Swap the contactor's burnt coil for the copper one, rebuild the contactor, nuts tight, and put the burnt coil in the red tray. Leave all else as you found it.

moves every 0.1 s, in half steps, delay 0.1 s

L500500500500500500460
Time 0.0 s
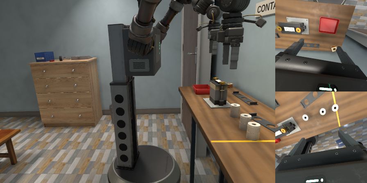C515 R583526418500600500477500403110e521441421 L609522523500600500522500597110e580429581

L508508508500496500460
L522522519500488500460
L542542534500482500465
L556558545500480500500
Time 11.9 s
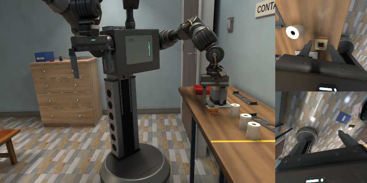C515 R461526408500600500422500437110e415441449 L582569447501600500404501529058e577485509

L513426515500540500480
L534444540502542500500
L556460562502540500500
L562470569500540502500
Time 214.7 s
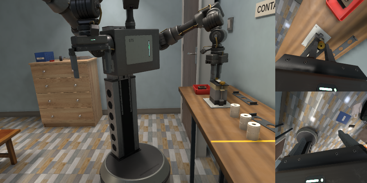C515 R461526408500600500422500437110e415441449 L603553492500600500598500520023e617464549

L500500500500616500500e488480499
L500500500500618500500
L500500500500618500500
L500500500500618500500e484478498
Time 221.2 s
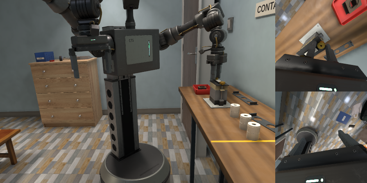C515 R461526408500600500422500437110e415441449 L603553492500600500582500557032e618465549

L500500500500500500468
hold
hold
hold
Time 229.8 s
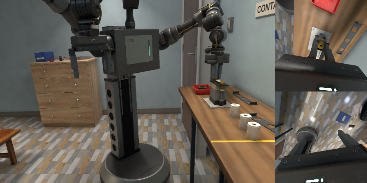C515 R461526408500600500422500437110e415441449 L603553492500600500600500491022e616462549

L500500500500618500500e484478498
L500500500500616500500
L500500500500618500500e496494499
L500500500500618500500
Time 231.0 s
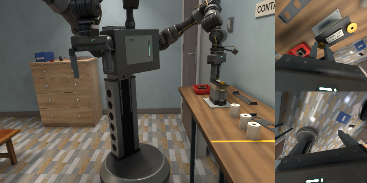C515 R461526408500600500422500437110e415441449 L603553492500600500411500454022e614458549

L500500498500618500500
L500500498500618500500e500498500
L500500498500620500500e504504501
L500500500500620500500
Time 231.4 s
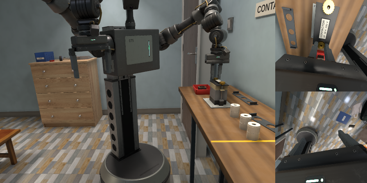C515 R461526408500600500422500437110e415441449 L603553492500600500403500524022e613458549

L500500500500620502500e502504500
L500500500500618502500
L500500500500620500500e502502500
L500500500500620500500
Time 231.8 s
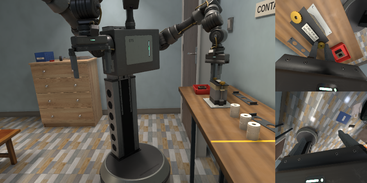C515 R461526408500600500422500437110e415441449 L603553492499600500451500587023e614458549

L500500500500620500500
L500500500500614500500
L500500500500574500500
L500500500500532500500
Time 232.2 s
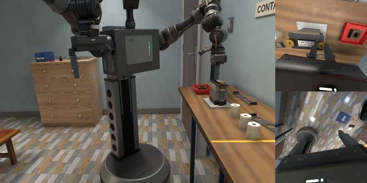C515 R461526408500600500422500437110e415441449 L603553492500600500530500595024e612456549

hold
hold
L500500500500500500510
L500500500500500500509
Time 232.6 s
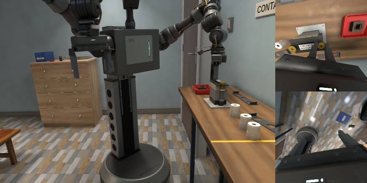C515 R461526408500600500422500437110e415441449 L603553492500600500542500591023e612456548

hold
hold
L500498500500498500500
L500486500500484500500
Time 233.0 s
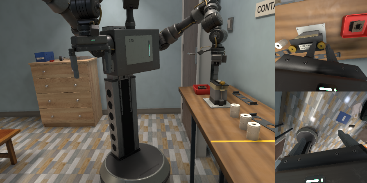C515 R461526408500600500422500437110e415441449 L603553492500600500542500591032e612456548

L500474492500470500505
L498476454500462500500
L494488408500460500500
L489500383500458500500
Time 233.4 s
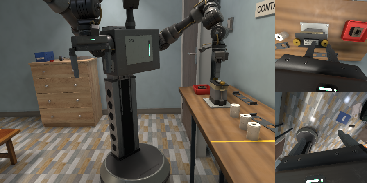C515 R462525409500600500422500437110e415441449 L603549487500600500523500597037e610455547

L489506383500458500500
L494516427500460498500
L500526473498456498500
L502520498498430500500
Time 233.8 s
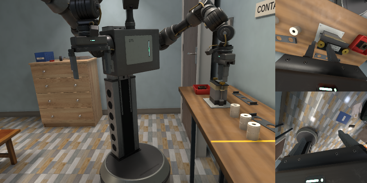C515 R461526408500600500422500437110e415441449 L601552467500600501489499599037e599464529

L503508503498402500500
L502502500500386500500
L498502500500382500500
L498500500500382500500e508514500
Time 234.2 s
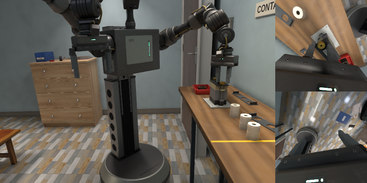C515 R462526408500600500422500437110e415441449 L601553468500600500432500573037e601468529

L500498502500382500500e500500500
L502498502500382500500e496494499
L500500502500382500500e498498498
L500500500500382500500e500498500
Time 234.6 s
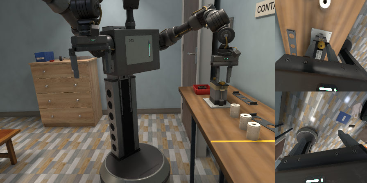C515 R461526408500600500422500437110e415441449 L601553468500600500400500499037e602470529

L500500500500382500500e498498498
L500500500500382500500
L500500500500382500500e498502498
L500500500500384500500e496496499
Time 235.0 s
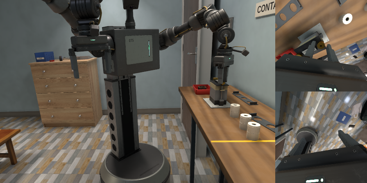C515 R461526408500600500422500437110e415441449 L601553468500600500433500426037e602470529

L500498500500382500500e498496500
L500498502500382500500e502500500
L500500502500382500500e500498500
L500502500500384500500e498502498
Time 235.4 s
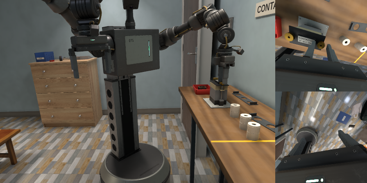C515 R461526408500600500422500437110e415441449 L601553468500600500509500400037e602470529

L500500500500384500500e498500498
L500500500500384500500e498498500
L500500500500388500500
L500500500500428500500e500504498
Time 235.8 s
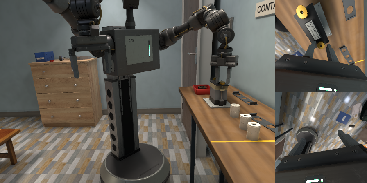C515 R461526408500600500422500437110e415441449 L601553468500600500584500446037e602470529

L502500500500470500500
hold
L500500502500500500462
hold
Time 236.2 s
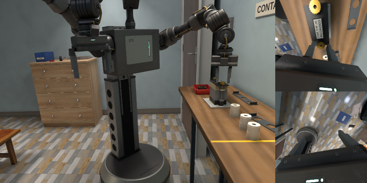C515 R461526408500600500422500437110e415441449 L601553468500600500591500458037e602470529

hold
hold
hold
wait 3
L500500500500544500500
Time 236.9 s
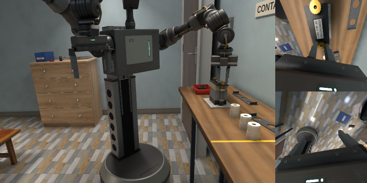C515 R461526408500600500422500437110e415441449 L601553468500600500591500458024e602470529

L500500500500590500500
L500500500500614500500
L500500500500614500500e484472500
L500500500500614500500
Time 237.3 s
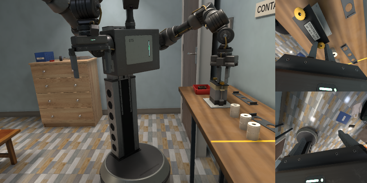C515 R461526408500600500422500437110e415441449 L601553468500600500560500420024e601468529

L500500500500614500500e492488500
L500500500500614500500e498500500
L500500500500614500500e500502498
L500500500500614500500e498500498
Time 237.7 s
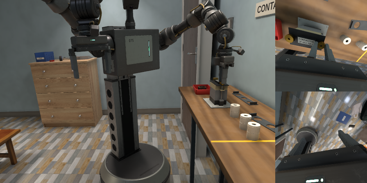C515 R461526408500600500422500437110e415441449 L601553468500600500484500401024e599464529

L500500500500616500500e500500500
L500500500500616500500e500502500
L500500500500616500500e500502500
L500500500500614500500
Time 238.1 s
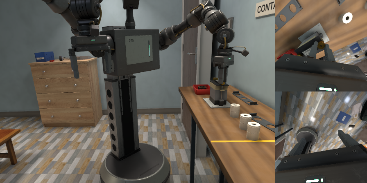C515 R461526408500600500422500437110e415441449 L601553468500600500418500443024e599465529

L500500500500616500500e500498500
L500500500500616500500e504502501
L500500500500616500500e504504501
L500500500500616502500e500500502
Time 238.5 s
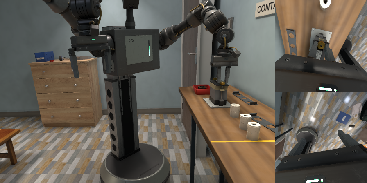C515 R461526408500600500422500437110e415441449 L601553468500600500402500519024e599464529

L500500500500614502500e502502500
L500500500500616500500e502502500
L500500500500610500500
L502500500500572500500
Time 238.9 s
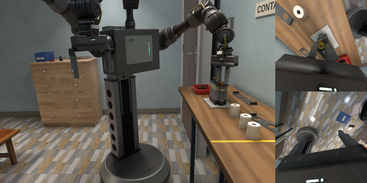C515 R461526408500600500422500437110e415441449 L601553468500600500445500584024e599465529

L502500500500530500500
hold
hold
L500500500500500500510
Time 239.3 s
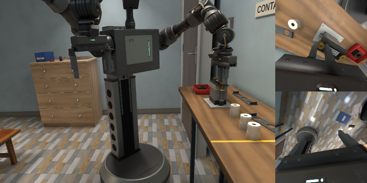C515 R461526408500600500422500437110e415441449 L601554468500600500474500597023e598463529

L500500500500500500509
hold
hold
L500496500
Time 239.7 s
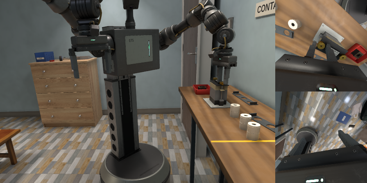C515 R461526408500600500422500437110e415441449 L601554468500600500474500597032e598464529

L500480500
L496460501500500500540
L473444502500500500540
L448436505500500500540
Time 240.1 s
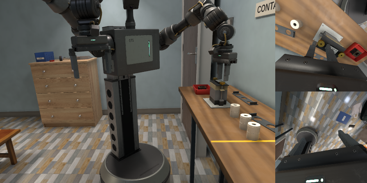C515 R462526408500600500422500437110e415441449 L601548468500600500474500597040e597461529

L427440506500500500527
L421448507
L431464505
L450480503
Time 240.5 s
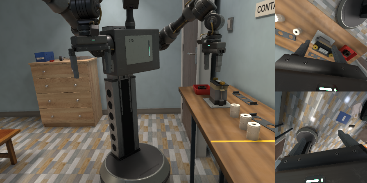C515 R461526408500600500422500437110e415441449 L586537469500600500474500597075e592453531

L475492503
L491498502
hold
hold
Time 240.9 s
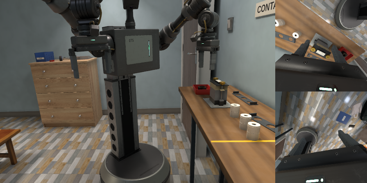C515 R461526408500600500422500437110e415441449 L581535470500600500474500597075e590451531

hold
hold
hold
hold
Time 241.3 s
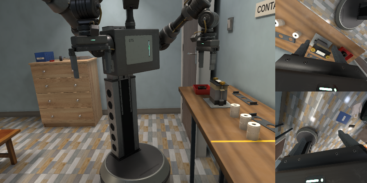C515 R461526408500600500422500437110e415441449 L581535469500600500474500597075e590451531

hold
hold
hold
hold
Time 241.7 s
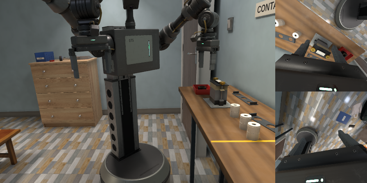C515 R461526408500600500422500437110e415441449 L581535470500600500474500597075e590451531

done
